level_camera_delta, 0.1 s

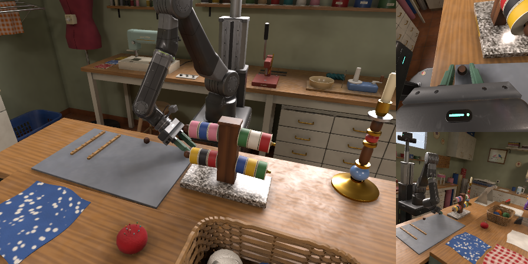R -27 542 862, 74 62 -26, -33 0 -94, 36. Base. Camera 570, 0 48 88, 100 0 0

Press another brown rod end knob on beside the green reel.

R500502500500500500500 B500500500
